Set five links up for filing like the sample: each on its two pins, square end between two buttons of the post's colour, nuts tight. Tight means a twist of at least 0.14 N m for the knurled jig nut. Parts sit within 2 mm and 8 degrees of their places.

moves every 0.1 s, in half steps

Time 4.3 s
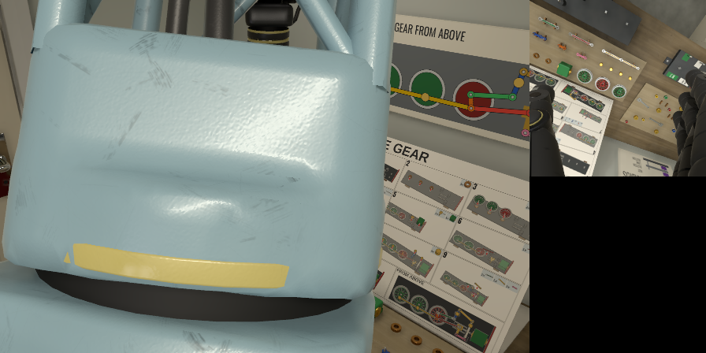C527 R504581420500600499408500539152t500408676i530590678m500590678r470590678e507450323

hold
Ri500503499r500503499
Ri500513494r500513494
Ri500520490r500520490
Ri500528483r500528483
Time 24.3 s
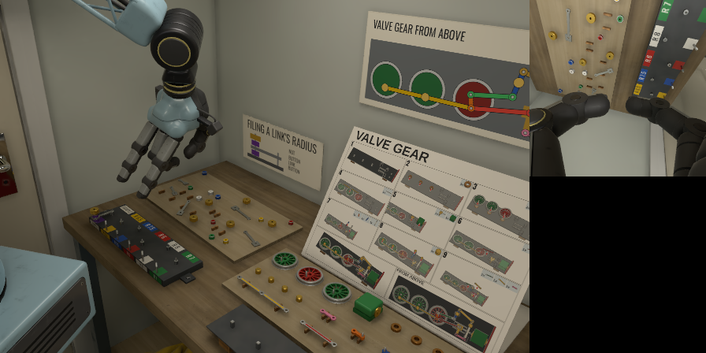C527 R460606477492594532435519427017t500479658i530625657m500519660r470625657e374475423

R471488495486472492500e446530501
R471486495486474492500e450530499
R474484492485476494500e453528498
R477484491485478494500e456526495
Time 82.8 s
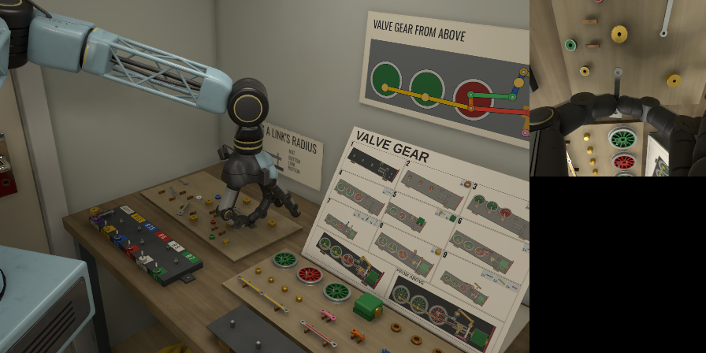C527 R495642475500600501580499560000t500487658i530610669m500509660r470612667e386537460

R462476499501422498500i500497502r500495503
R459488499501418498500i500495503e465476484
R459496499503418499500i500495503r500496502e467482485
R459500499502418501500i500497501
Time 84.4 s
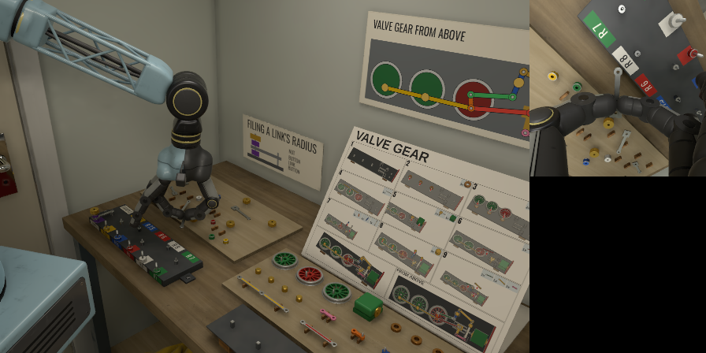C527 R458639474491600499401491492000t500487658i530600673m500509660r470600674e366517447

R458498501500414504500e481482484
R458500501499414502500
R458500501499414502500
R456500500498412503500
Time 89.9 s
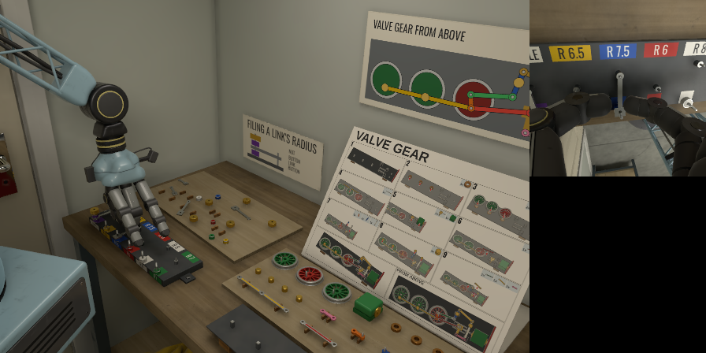C527 R427645478509599489560486421012t500481658i530624657m500517660r470624657e348505431

R529466598503560502500
R533480607505566503500
R534492612508568502500
R534498612508570502500
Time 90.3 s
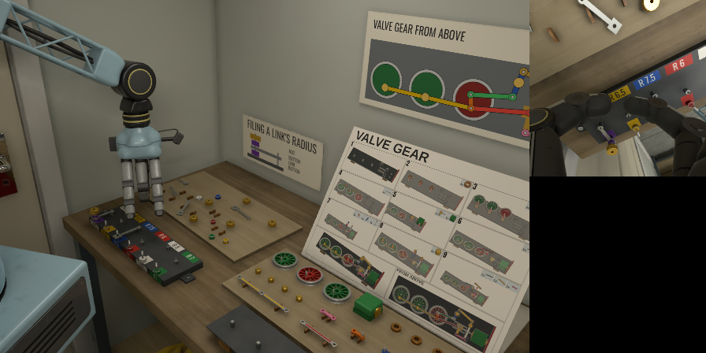C527 R433639501502599490518489402012t500481658i530625657m500517660r470624657e356515441

R534502612509570501500
R534502612510568499500
R532502613510568499500
R532502613510570499500e553560540
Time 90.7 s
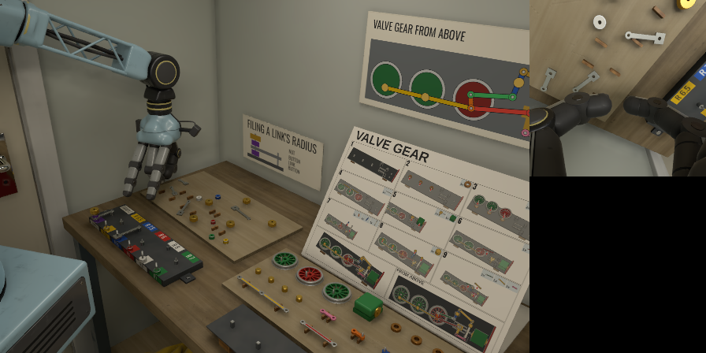C527 R439639522499600494473494404012t500481658i530625657m500517660r470624657e367527451

R531508606508564498500
R526518594508556498500
R519530571508544498500
R513540545505528499500
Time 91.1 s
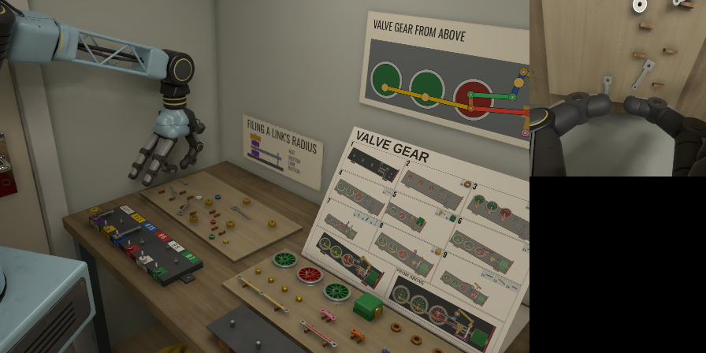C527 R446643544499600498431498428012t500481658i530625657m500517660r470624657e378540458

R508536523504514498500
R504526509
R499514502
hold
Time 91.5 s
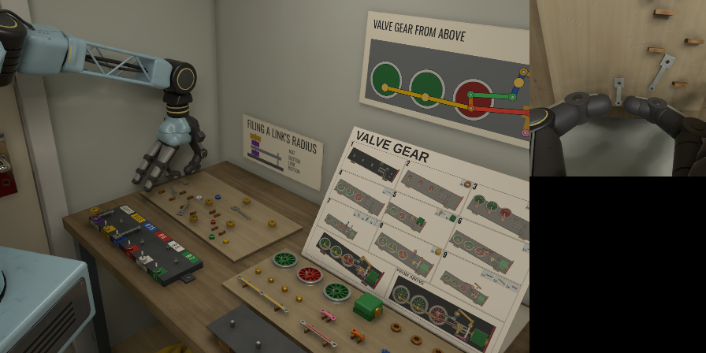C527 R446649548500600499426500432012t500481658i530625657m500517660r470624657e380545460

R500500500502500501500
hold
hold
R498504499
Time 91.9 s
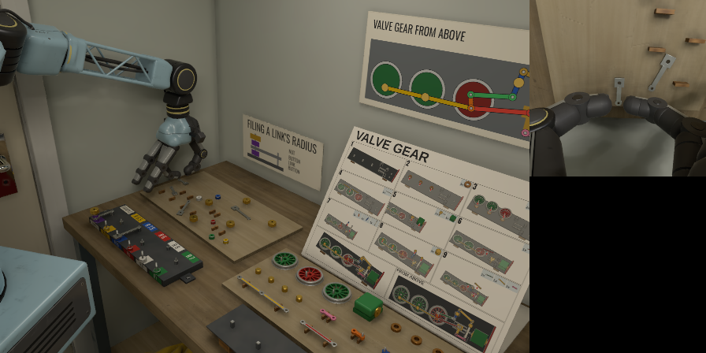C527 R446649548500600500426500432012t500481658i530625657m500517660r470624657e380544460

R497512498500498500500
R497518498
R498520499500498500500
R498518499
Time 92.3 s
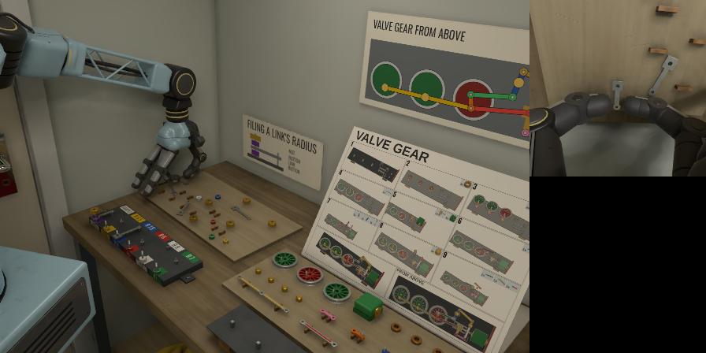C527 R446651547500600500427500432012t500481658i530625657m500517660r470624657e380546460

R500512500
R500506500
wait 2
Rt500502500m500498500
Rt500505500m500495500
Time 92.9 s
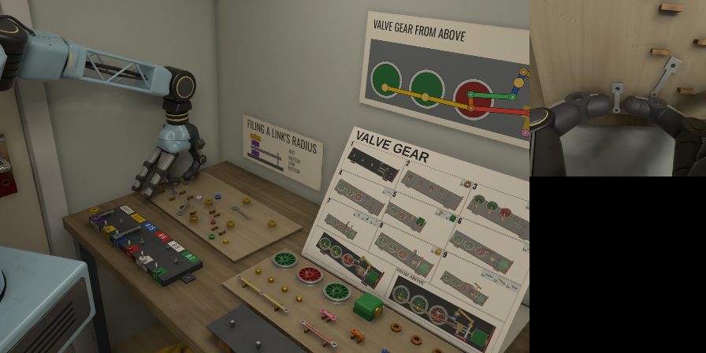C527 R446653547500600500427500431011t500481658i530625657m500516660r470624657e380547460

hold
Rt500505500m500495500
Rt500504500m500495500
Rt500504500m500495500
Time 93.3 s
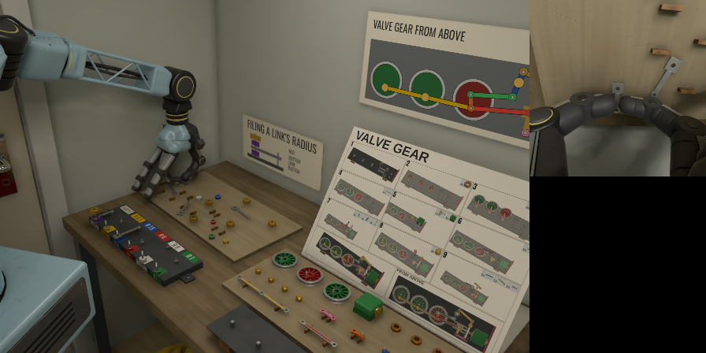C527 R446653547500600500427500431001t500486658i530625657m500511660r470624657e380547460

Rt500504500m500495500
Rt500504500
Rt500500499i500499501m500497498r500499501
Rt500502497i500493506m500495496r500494505
R499500495500502500500r500493506
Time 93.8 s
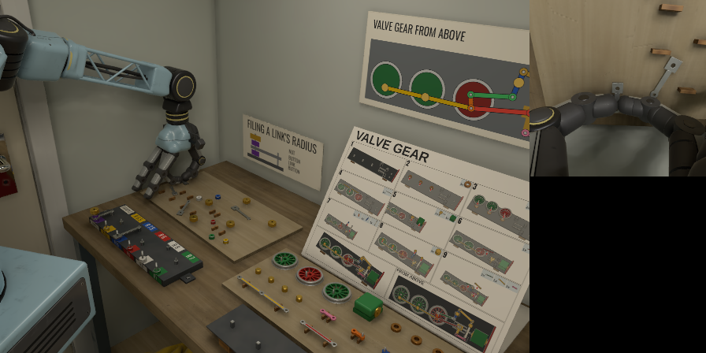C527 R446653547500600500427500431000t500487658i530623658m500509660r470623658e380547460

R498484483499510502500t500503498i500492506m500494497r500492506
R495464465499520502500i500492506r500492506
R491444432498536503500i500492506m500495498r500492506
R486438404495552504500i500492505r500492505
